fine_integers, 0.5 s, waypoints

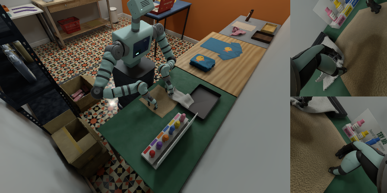R 425 -225 15, 1 0 -100, 99 14 1, 38, tips 12 12 105, 17 62 106, 3 63 105. L 432 -26 18, 2 0 -100, -98 21 -2, 29, tips 12 -22 105, 18 -65 106, 4 -62 103. Base. Camera 777 -708 848, -42 48 -77, 74 67 1
42536,-22482,1454,20551,23683,36,3756,1215,1234,10458,1734,6205,10598,303,6294,10543,43220,-2595,1844,-19651,24288,-178,2850,1246,-2207,10467,1757,-6461,10576,383,-6174,10259,0,0,0

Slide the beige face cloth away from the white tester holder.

42384,-22529,1130,20592,23728,-10,0,1533,4237,9643,1653,4012,9987,415,5139,10269,43188,-2570,1087,-19703,24379,-30,2278,1259,-2984,10469,1760,-6341,10568,391,-6622,10500,-12,12,3
